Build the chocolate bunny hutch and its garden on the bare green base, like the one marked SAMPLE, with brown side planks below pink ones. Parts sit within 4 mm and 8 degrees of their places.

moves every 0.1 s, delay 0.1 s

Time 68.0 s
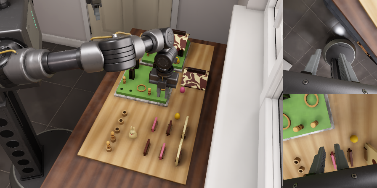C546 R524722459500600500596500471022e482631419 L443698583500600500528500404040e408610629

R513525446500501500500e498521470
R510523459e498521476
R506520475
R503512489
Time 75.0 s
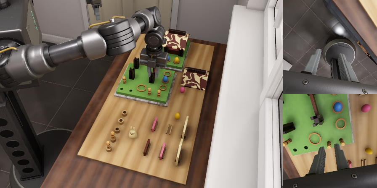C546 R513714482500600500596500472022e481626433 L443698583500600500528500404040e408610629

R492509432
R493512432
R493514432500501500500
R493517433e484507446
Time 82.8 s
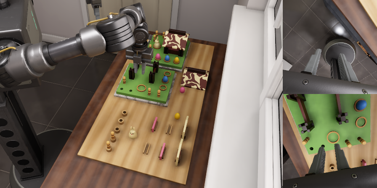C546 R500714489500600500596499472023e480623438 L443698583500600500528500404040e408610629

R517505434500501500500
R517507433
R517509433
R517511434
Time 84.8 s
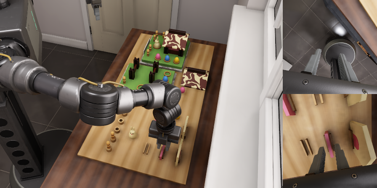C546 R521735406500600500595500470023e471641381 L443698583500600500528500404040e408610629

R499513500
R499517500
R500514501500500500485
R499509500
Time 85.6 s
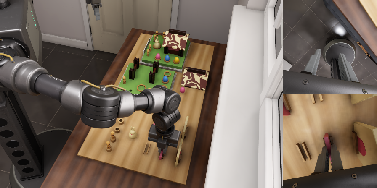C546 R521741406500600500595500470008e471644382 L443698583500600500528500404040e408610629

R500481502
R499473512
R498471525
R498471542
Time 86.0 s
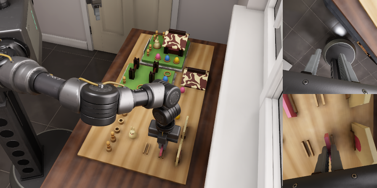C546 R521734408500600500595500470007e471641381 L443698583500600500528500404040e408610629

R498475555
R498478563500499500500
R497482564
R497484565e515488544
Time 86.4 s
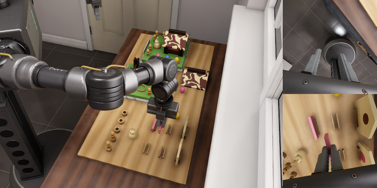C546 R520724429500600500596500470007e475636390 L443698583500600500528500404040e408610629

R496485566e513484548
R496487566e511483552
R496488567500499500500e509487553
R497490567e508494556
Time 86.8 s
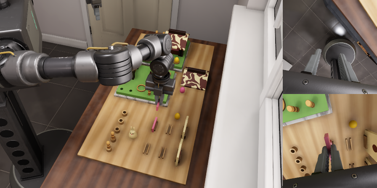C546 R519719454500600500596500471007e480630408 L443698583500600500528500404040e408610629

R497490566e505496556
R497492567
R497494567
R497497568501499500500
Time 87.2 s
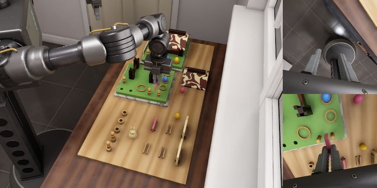C546 R518715480500600500596500471007e482628430 L443698583500600500528500404040e408610629

R497499566e490500565
R497502560e487502563
R497504550
R498509534
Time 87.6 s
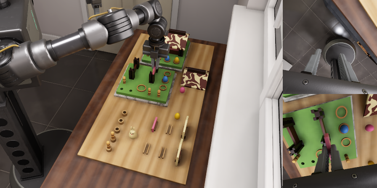C546 R516715504499600500596501472007e479629455 L443698583500600500528500404040e408610629

R499510519
R501507506
hold
hold
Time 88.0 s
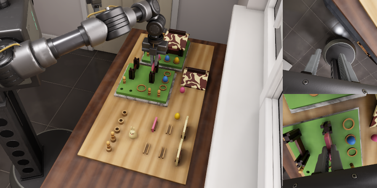C546 R516718512500600500596500472007e476633466 L443698583500600500528500404040e408610629

hold
hold
R500503500
R500506500
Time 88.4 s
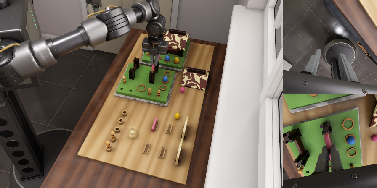C546 R516718511500600500596500472007e476633466 L443698583500600500528500404040e408610629

R500508500
R500509500
R500513500
R499517500
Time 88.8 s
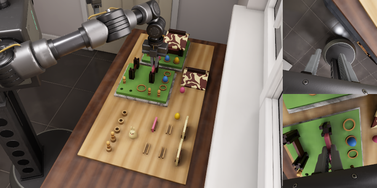C546 R516721512500600501596500472007e476635466 L443698583500600500528500404040e408610629

R500516499
R500512499
hold
hold
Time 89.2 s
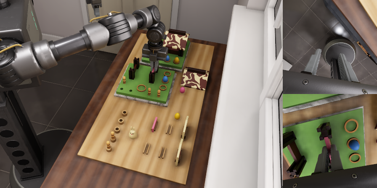C546 R516727511500600500596500472007e477638466 L443698583500600500528500404040e408610629

R499501500500499500500
hold
hold
R500501500500500500511
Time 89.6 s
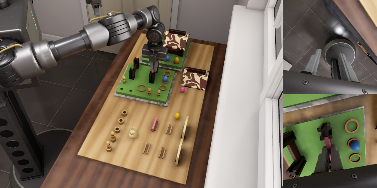C546 R516727511500600500596500473007e477639466 L443698583500600500528500404040e408610629

hold
hold
hold
hold
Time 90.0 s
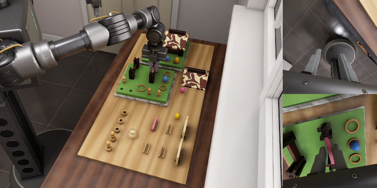C546 R516727511500600500596500473018e477639466 L443698583500600500528500404040e408610629

R500499500
R500494500
R500487500
R500479496500500500504
R499475488
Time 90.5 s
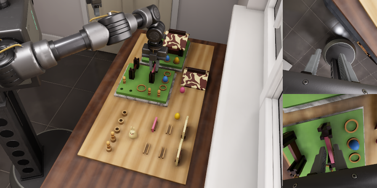C546 R516725511500600500596500473018e477637466 L443698583500600500528500404040e408610629

R499476473
R499484456500501500500
R499493442
R499501436
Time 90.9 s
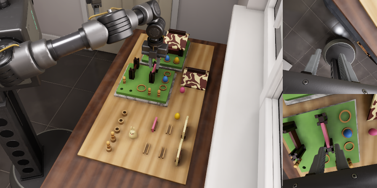C546 R516717503500600500596500473022e479630455 L443698583500600500528500404040e408610629

R498507436
R498510436
R498513438500501500500
R499515438
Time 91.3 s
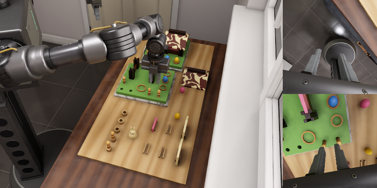C546 R515719478500600500596500472022e482628430 L443698583500600500528500404040e408610629

R498519439
R499521440
R498522445499501501500
R499521453
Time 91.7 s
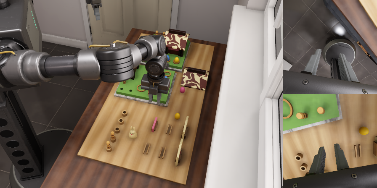C546 R515726455501600501596500471022e480632409 L443698583500600500528500404040e408610629

R499519466e494508476
R499516479e496506485
R499510490
hold
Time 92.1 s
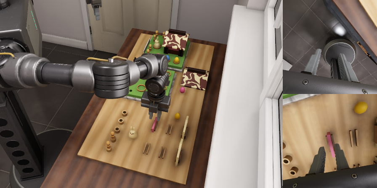C546 R514733440500600500595500470022e478635399 L443698583500600500528500404040e408610629

R500501500
hold
hold
R500507500
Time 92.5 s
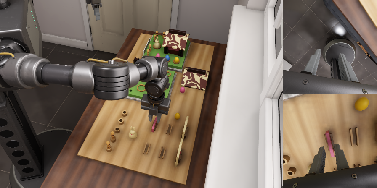C546 R514734439500600500595500470022e478636399 L443698583500600500528500404040e408610629

R500514500
R500517500
R501514500500500499486
R500509500
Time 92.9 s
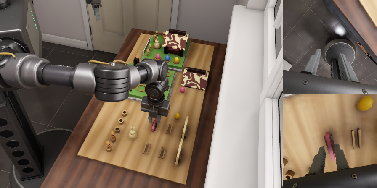C546 R514739439500600500595500470022e479639399 L443698583500600500528500404040e408610629

hold
hold
hold
hold
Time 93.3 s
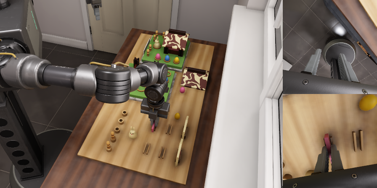C546 R514741439501600500595499470008e479640399 L443698583500600500528500404040e408610629

R500498500
R500490500
R499480502
R497468510
R493462522
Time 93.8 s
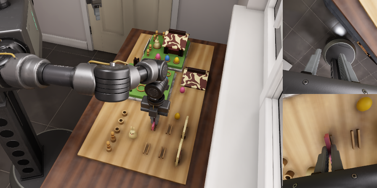C546 R514736440501600500595499470008e479638399 L443698583500600500528500404040e408610629

R489462540
R485468553500499501500
R483474562e506481542
R482478563
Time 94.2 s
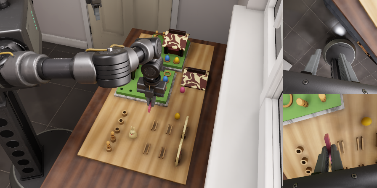C546 R510722456500600500596500471008e479630406 L443698583500600500528500404040e408610629

R481482564
R481485565
R481489567
R482492566500499500500
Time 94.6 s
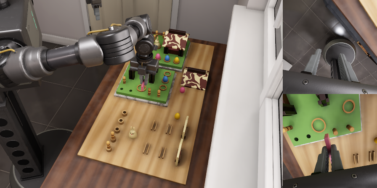C546 R503716480500600500596500471008e481625425 L443698583500600500528500404040e408610629

R481495566
R481497566
R482502560
R485507551
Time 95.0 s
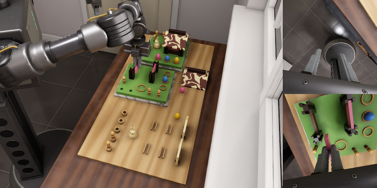C546 R495714506500600500596500472008e479625447 L443698583500600500528500404040e408610629

R490511534
R495512519
R499508506
R500504501501499500500
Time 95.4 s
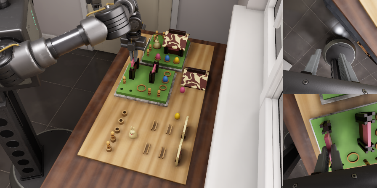C546 R492718518500600499596500472008e476629462 L443698583500600500528500404040e408610629

hold
hold
hold
R500502500
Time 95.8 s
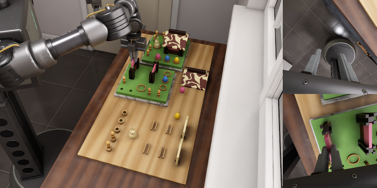C546 R492718518500600500596500473008e477630462 L443698583500600500528500404040e408610629

R501505500
R501508500
R500509500
R500513500
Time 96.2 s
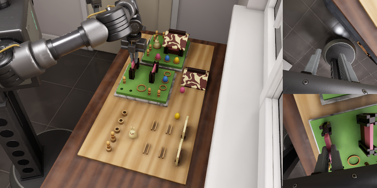C546 R492720519500600500596500473008e477631462 L443698583500600500528500404040e408610629

R500517500
R500516500
R499512500
hold
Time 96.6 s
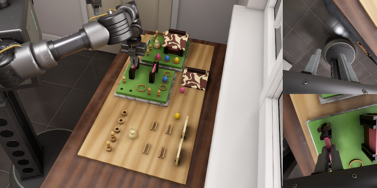C546 R492726519500600500596500473008e477635463 L443698583500600500528500404040e408610629

R500502500
hold
hold
hold
R500500499500500500512
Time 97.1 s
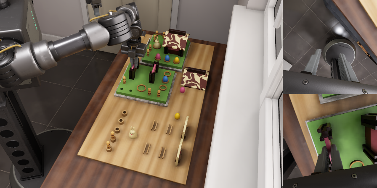C546 R492727519500600500596500473008e478636463 L443698583500600500528500404040e408610629

hold
hold
R500500500
R500495500
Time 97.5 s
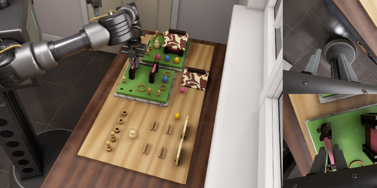C546 R492727518500600500596500473020e478636463 L443698583500600500528500404040e408610629

R500487500e497487502
R502479494e498481495
R506476483500500500503e501479483
R513477466e506483467
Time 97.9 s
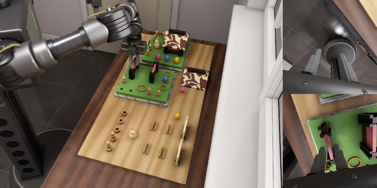C546 R493722517500600500596500473020e477632462 L443698583500600500528500404040e408610629

R519480449
R523484438
R524487435
R524490434499501500500
